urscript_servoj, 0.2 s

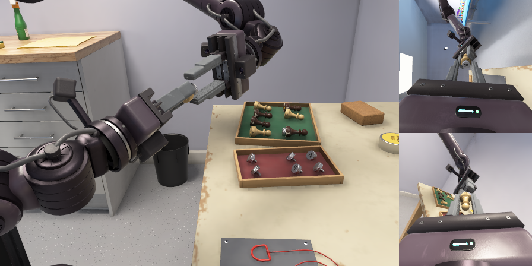R joints 66 6 -102 74 21 32 -147, 443 286 194, -12 98 17, 76 -2 65, 26. L joints 41 90 -62 93 -24 76 135, 440 321 200, 12 -98 -14, 1 15 -99, 31. Torso joints 692. Camera 803 -10 350, -67 61 -43, 69 72 -5
servoj([1.1512, 0.1085, -1.7859, 1.2850, 0.3679, 0.5590, -2.5721]) # right
rq_move(196) # right
servoj([0.7200, 1.5655, -1.0736, 1.6282, -0.4128, 1.3253, 2.3515]) # left
rq_move(184) # left
set_torso([0.692])

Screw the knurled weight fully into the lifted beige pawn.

servoj([1.1937, 0.0903, -1.8590, 1.2665, 0.4570, 0.5499, -2.7980]) # right
rq_move(255) # right
servoj([0.7049, 1.5601, -1.0476, 1.6235, -0.4454, 1.3233, 2.6364]) # left
rq_move(226) # left
